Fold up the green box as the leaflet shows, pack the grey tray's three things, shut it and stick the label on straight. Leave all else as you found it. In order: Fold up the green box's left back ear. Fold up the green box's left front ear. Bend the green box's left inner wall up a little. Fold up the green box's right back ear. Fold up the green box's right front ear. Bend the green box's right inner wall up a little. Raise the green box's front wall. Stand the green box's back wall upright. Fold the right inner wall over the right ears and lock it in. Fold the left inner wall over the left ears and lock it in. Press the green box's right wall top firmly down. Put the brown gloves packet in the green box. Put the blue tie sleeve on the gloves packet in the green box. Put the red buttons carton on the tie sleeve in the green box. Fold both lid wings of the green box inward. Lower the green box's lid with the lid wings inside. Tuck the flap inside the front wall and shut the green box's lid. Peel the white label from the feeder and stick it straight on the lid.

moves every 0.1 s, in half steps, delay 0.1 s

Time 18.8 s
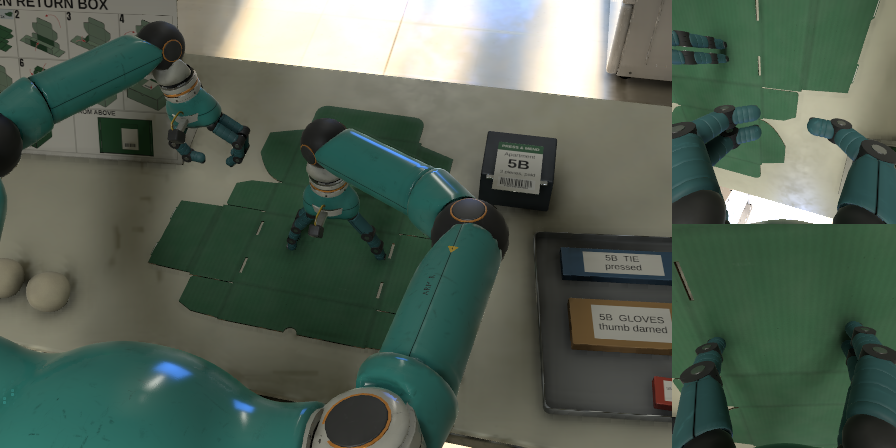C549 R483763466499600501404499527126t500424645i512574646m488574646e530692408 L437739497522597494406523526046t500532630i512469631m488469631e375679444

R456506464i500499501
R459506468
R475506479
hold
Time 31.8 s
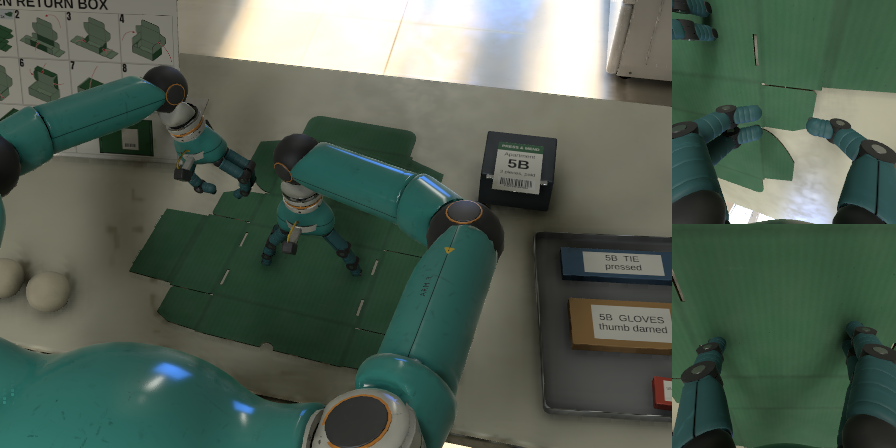C549 R474763459499600501404499527126t500425646i512575646m488575647e529693408 L438757495527596497409526531044t500532630i512470631m488470631e372688444

Ri500499500 L490544506502500505500
Rm500498500 L495532504
Ri500499500
hold
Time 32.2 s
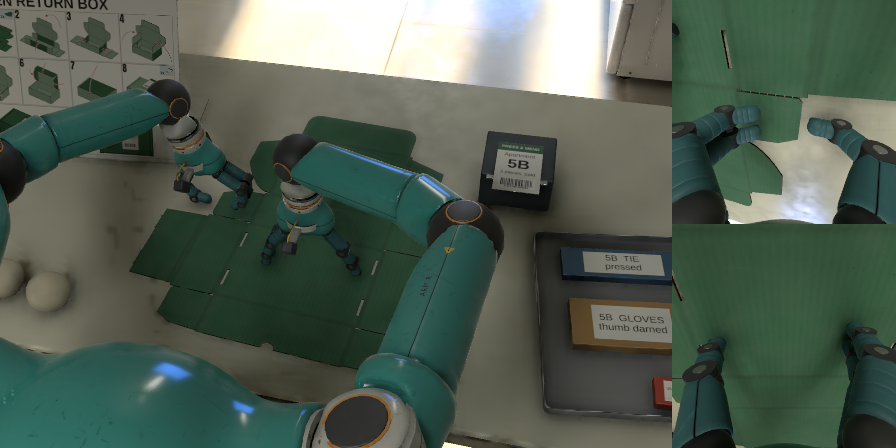C549 R474763459499600501404499527126t500425646i512575646m488575646e529693408 L436764496523597497408523531046t500532630i512469631m488469631e373691444

Ri500499501m500498501
Rm500497501 L501504503499500502500t500502501i500498501m500498501
Rt500506502 L506508501502500508500
Ri500498501 L513514498504500514500
L513512498
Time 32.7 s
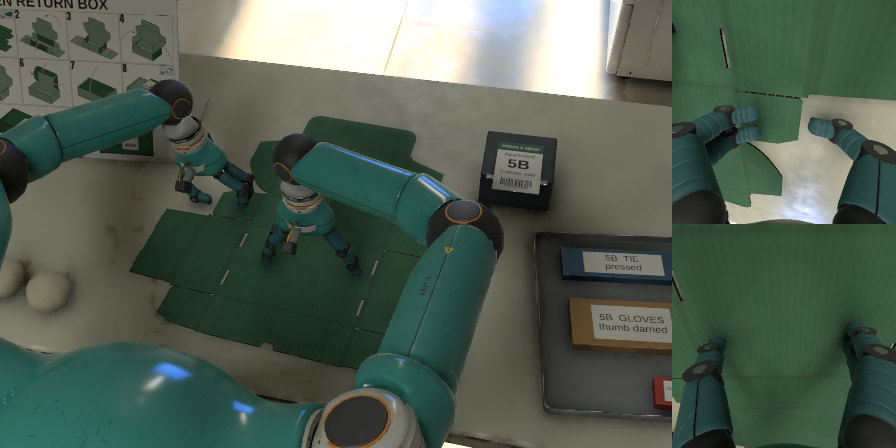C549 R474763459499600501404499527126t500425646i512575646m488575646e529693408 L436764496520598498407520531048t500533630i512468631m488468631e374691444

L507512499
Ri500498501 L507508499499500502500
Rm500497502 L514508496
L516508495t500500501
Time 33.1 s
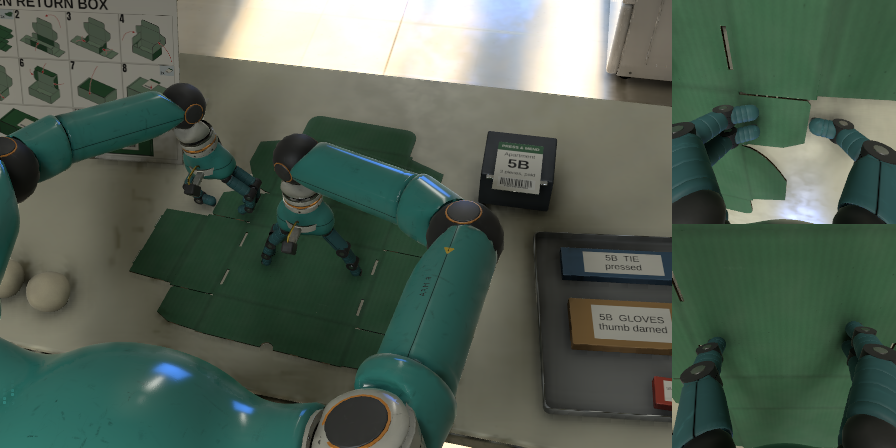C549 R474763459499600501404499527126t500424645i512574646m488574646e529693408 L438765495516599499406515532049t500534630i512468632m488468632e378691444

L519508495
L516508495t500497501
Rt500507503 Lt500495501
Ri500498501 Lt500493501
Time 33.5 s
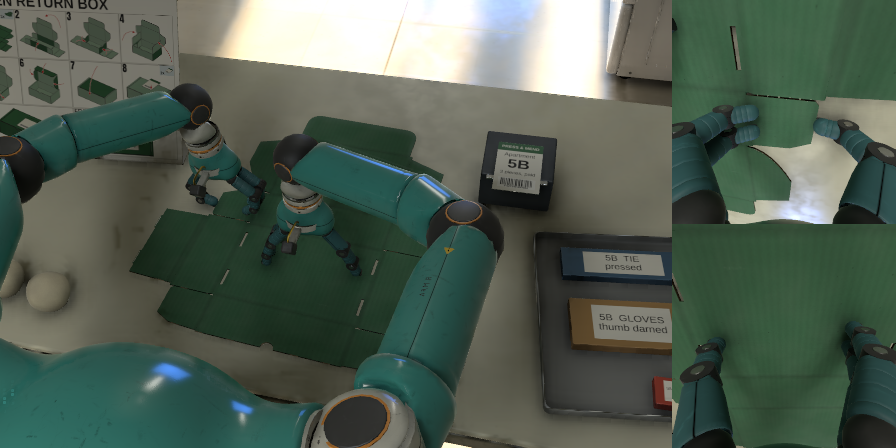C549 R474763459499600501404498527126t500424645i512574646m488574647e529693408 L440765494515599500406514531054t500538630i512468632m488468632e379691444

Lt500492501
hold
Rm500497501 L502506501t500491500
L494500503t500492503i500495506m500495506e491494500
L491498504t500499512i500488515m500488515e488490500
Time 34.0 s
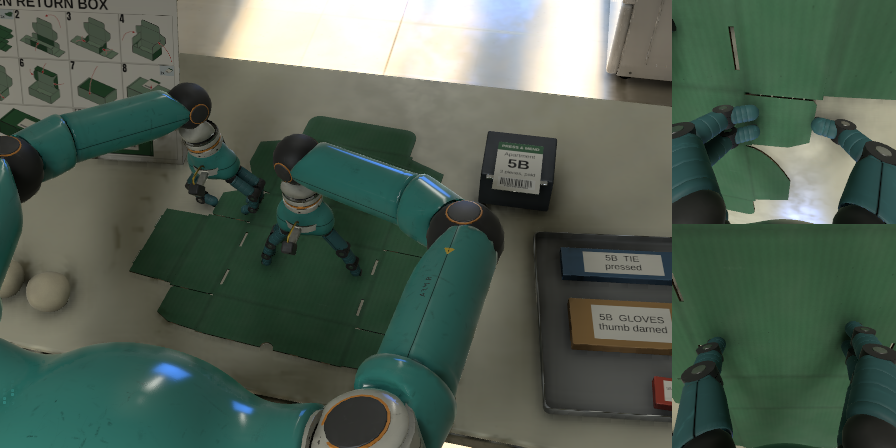C549 R474763459499600501404498527126t500424645i512574646m488574647e529693408 L439765495515599499406514531051t500535631i512467632m488467632e379691444

Re494504503 L494494503t500509515i500489513m500489513
Ri500498502 L496496503500500500500t500510513
L501502503501500503500t500511508i500496503m500496503
L501508503t500510503
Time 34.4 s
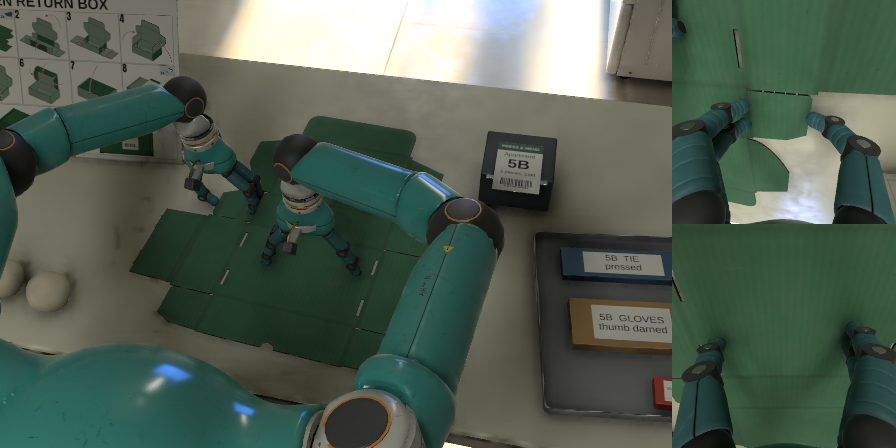C549 R474763459499600501404499527126t500425646i512575647m488574646e529692408 L439761495515599500406514532061t500533644i512455645m488455645e377688445

Ri500497501 L499508502499500502500t500510500
L497506501499500502500t500512498
L502502501499500502500t500511498
Rm500496501 L504498500499500502500t500509499
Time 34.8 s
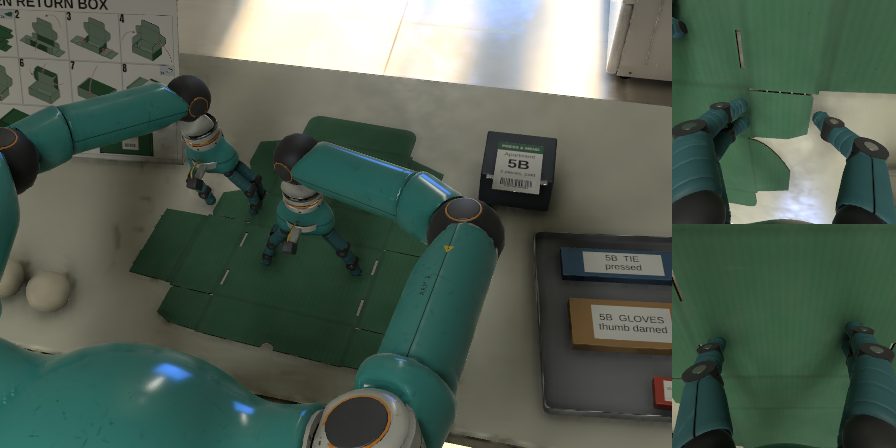C549 R474763459499600501404499527126t500424646i512574647m488574646e529692408 L439761495513599500406512532074t500543645i512453647m488453647e378687445

L504494500t500504500
L504498500501500503500
Ri500497501m500496502 L503502502t500500501
Rt500507502 L503512502
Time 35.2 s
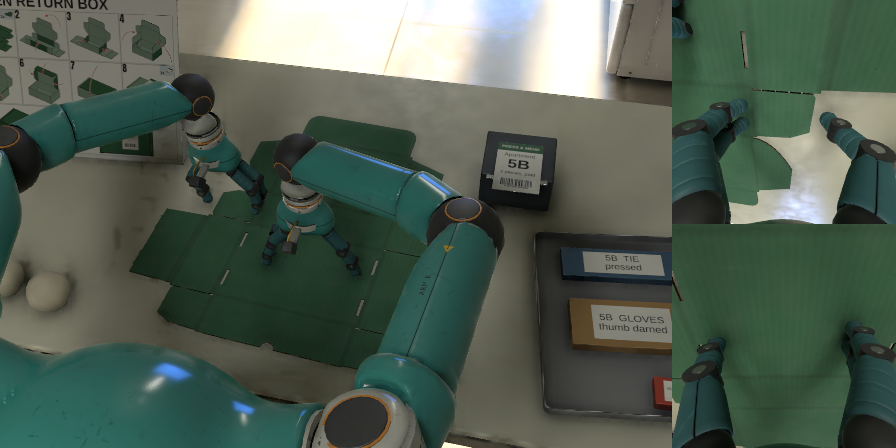C549 R474763459499600501404498527126t500424646i512574647m488574646e529692408 L440760494511599501406510532080t500549645i512453647m488453647e379686445

L502520501
Ri500497501 L502516501
hold
hold
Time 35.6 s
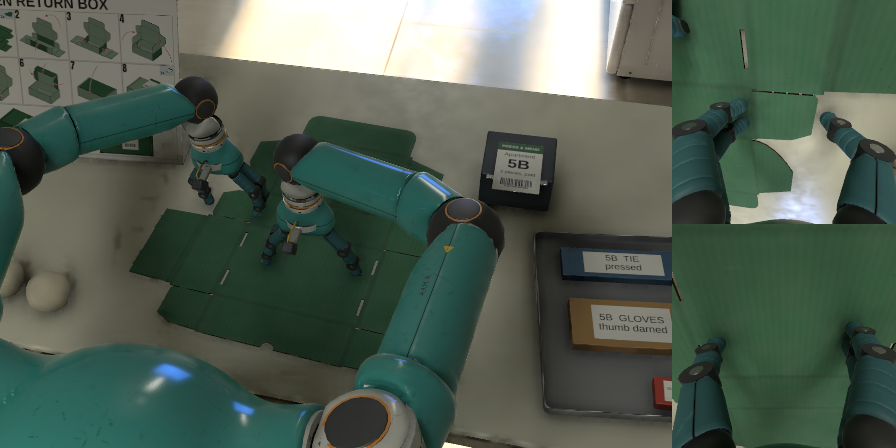C549 R474763459499600501404498527126t500424645i512574646m488574647e529692408 L440761494510599501406510532080t500550645i512453647m488453647e380687445

Rt500507503i500496501 L499504502
L499496502t500503501i500495500m500495500
Lt500514500i500487500m500487500
Rt500508503 L503498502500500500500t500519500i500481500m500481500
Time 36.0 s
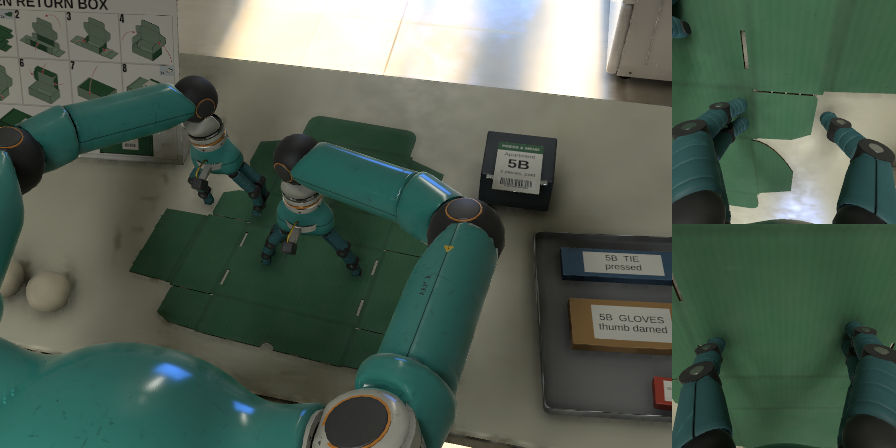C549 R474763459499600501404498527126t500424645i512574646m488574647e529692408 L440761494511599501406510532083t500551646i512450647m488450647e380687445

L507500499t500515500
L507502499
L506502501501500503500t500503500
L506502501t500501500
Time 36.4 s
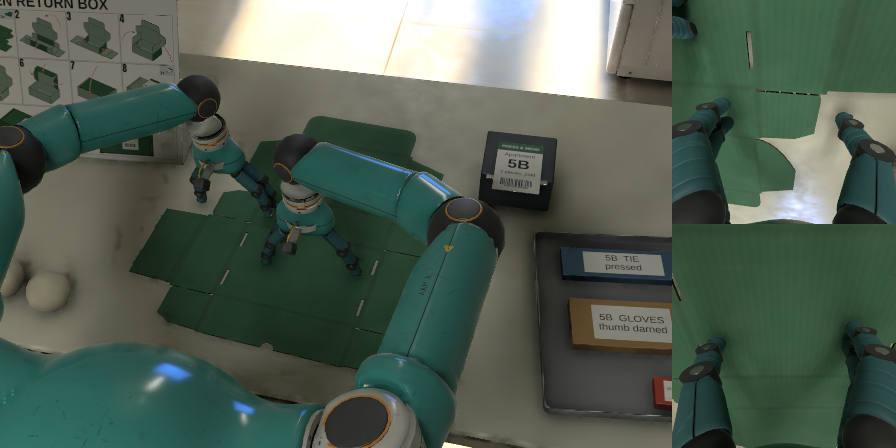C549 R474763459499600501404498527126t500424645i512574646m488574647e529692408 L441761494510599501406509532117t500568646i512434647m488434647e381687445

L507502499
Rt500509504 L507504499499500502500
Ri500496502 L507504499501500503500
L506504501
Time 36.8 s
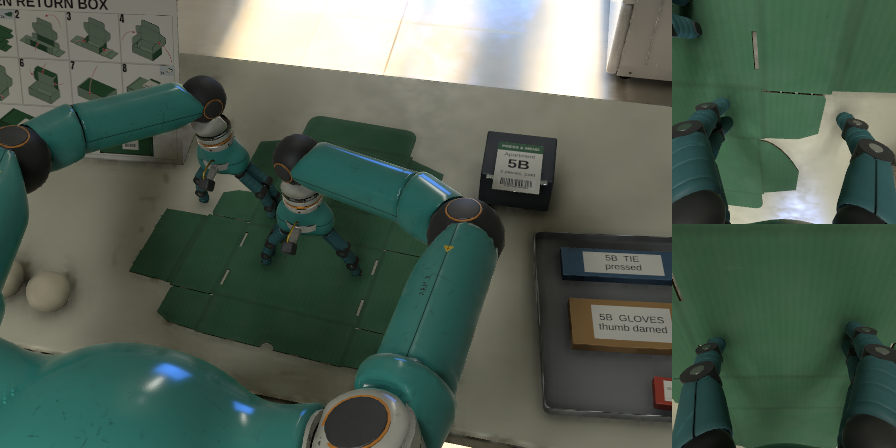C549 R474763459499600501404498527126t500424645i512574646m488574647e529692408 L443760493508600501405507532119t500569646i512433647m488433647e383687445

Rt500509503 L506502501
L506502501499500502500
Ri500496502 L507502499501500503500
Rt500508503 L505504498
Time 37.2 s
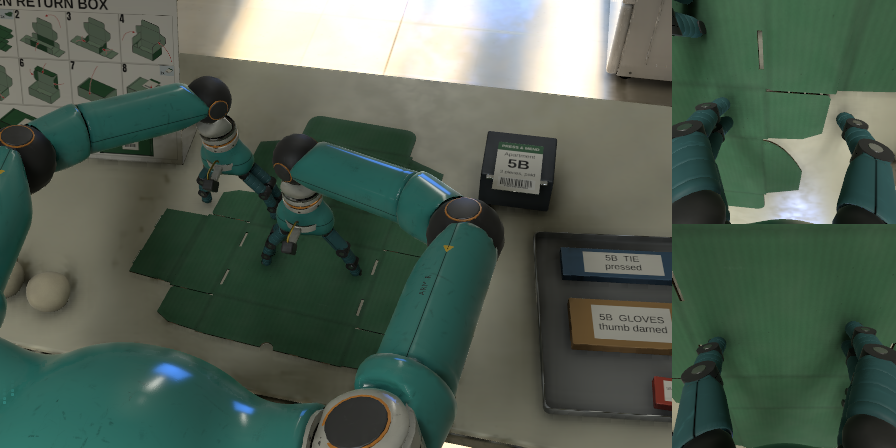C549 R474763459499600501404499527126t500425645i512574646m488574647e529692408 L444761493507600502405506532119t500569646i512433647m488433647e384687445

L504512500
L503518502
L502514501
Lt500499500
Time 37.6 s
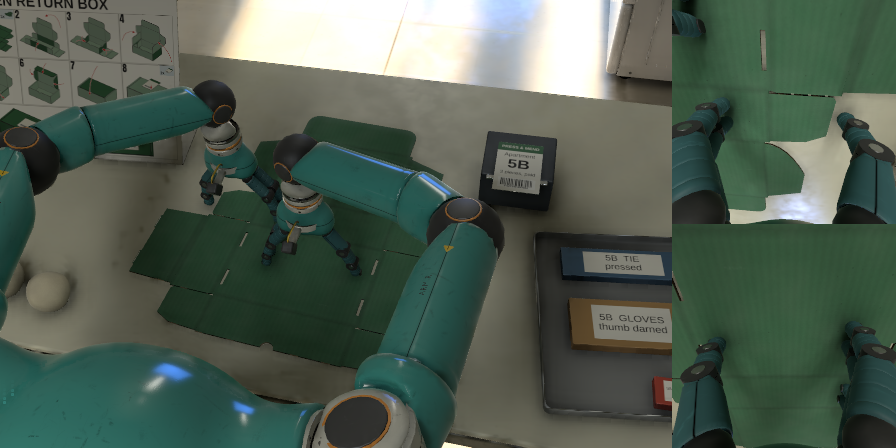C549 R474763459499600501404498527126t500425645i512574647m488574647e529692408 L445762493506600503405505532120t500570645i512433647m488433647e385687445

Lt500498500
hold
L499508502498500499500
L501504503t500497501
L502502501
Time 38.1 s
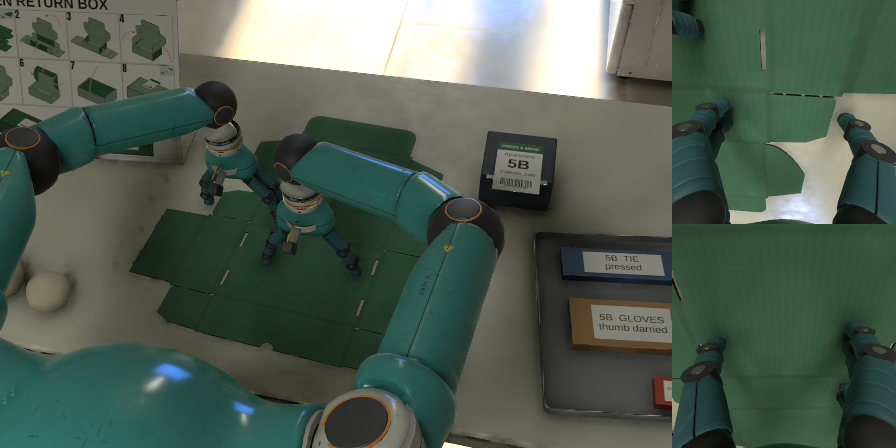C549 R474763459499600501404498527126t500425645i512574647m488574647e529692408 L445762493506600503405504532120t500570645i512433647m488433647e386687445

L510502499
L515502497t500497501
L518502496
L515502497i500503500m500503500
